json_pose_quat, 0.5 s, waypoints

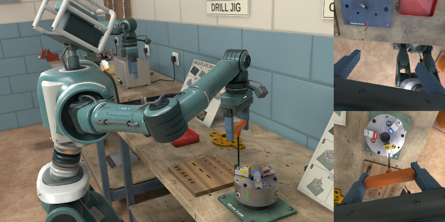R 464 -333 237, 1 1 -100, -79 -61 -1, 83. L 269 318 312, 0 0 -100, 0 -100 0, 110. Base. Camera 48 -1234 628, 22 93 -31, 97 -25 -7
{"right": {"position": [0.464, -0.333, 0.237], "rotation": [0.006, -0.898, 0.439, -0.004], "gripper": 0.083}, "left": {"position": [0.269, 0.318, 0.312], "rotation": [0.001, 1.000, 0.001, 0.001], "gripper": 0.110}, "base": [0.000, 0.000, 0.000]}

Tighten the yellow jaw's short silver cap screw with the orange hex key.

{"right": {"rotation": [0.002, -0.997, 0.072, -0.005], "gripper": 0.073}}
